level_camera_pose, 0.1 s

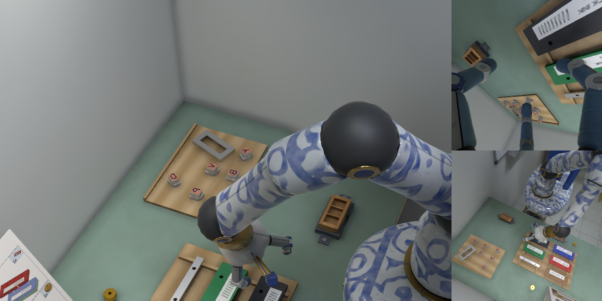R 7 1140 864, 23 89 39, -97 24 3, 91, tips 0 -54 147, 46 27 147, -46 26 147. Base. Camera 1247, -3 71 71, 100 5 0
R502785466523589539403524503091t500500500i500500500m500500500 B500500500

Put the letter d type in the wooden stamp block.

R497785470517594530407506536091
